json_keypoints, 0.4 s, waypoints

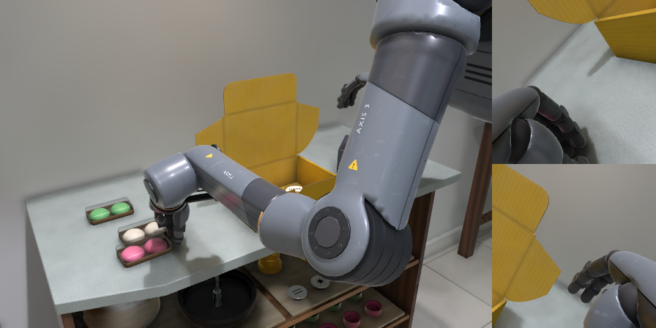R 520 -1 196, 29 26 -92, 89 28 36, 66, tips 17 5 124, 27 88 125, 6 88 125, -16 89 121. L 418 473 22, 9 1 -100, -99 7 -9, 9, tips 17 -36 122, 25 -62 124, 6 -61 124, -13 -40 66. Base. Camera -350 587 522, 86 -30 -41, -34 -94 -2
{"right": {"points": [485.0, -31.9, 306.4, 481.1, -12.9, 180.3, 557.9, 11.4, 211.2], "thumb": [16.9, 5.2, 123.7], "index": [27.3, 87.8, 125.1], "middle": [5.6, 88.3, 124.6], "ring": [-16.3, 88.6, 121.1]}, "left": {"points": [406.8, 471.3, 141.3, 403.8, 474.1, 20.5, 432.6, 471.9, 23.2], "thumb": [17.5, -35.8, 121.9], "index": [24.9, -61.7, 123.9], "middle": [5.6, -60.8, 123.9], "ring": [-13.1, -40.1, 65.8]}, "base": [0.0, 0.0, 0.000]}

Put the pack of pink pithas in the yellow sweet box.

{"right": {"points": [484.8, -32.2, 306.4, 480.9, -13.1, 180.3, 557.8, 11.2, 211.2], "thumb": [17.0, 5.0, 123.1], "index": [27.4, 88.0, 125.1], "middle": [5.6, 88.5, 124.6], "ring": [-16.6, 88.4, 121.1]}, "left": {"points": [382.4, 533.3, 143.4, 376.1, 536.4, 22.3, 411.6, 533.8, 25.7], "thumb": [16.7, -30.2, 123.3], "index": [24.8, -63.0, 124.8], "middle": [5.6, -63.4, 125.0], "ring": [-13.1, -40.2, 67.0]}}
